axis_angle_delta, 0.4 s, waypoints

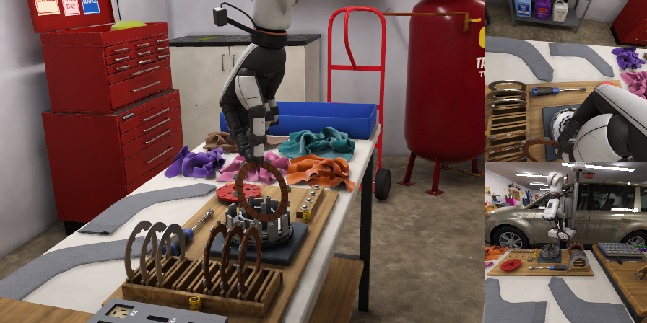R 584 203 224, -38 24 -90, 86 -26 -43, 0, tips 22 58 176, 24 76 178, 9 64 89, -15 61 79, -31 60 72. Base. Camera 11 933 506, 61 -74 -30, -78 -63 -4

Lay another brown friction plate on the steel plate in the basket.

position: 4.2 -6.4 -4.1; rotation: 0.39 0.59 -0.71 33.8; gripper: 0.0; thumb: 0.2 1.6 -0.5; index: 0.2 -1.6 -0.7; middle: 0.0 0.0 0.0; ring: 0.0 0.0 0.0; little: 0.1 0.0 0.0
base: 0.0 0.0 0.0
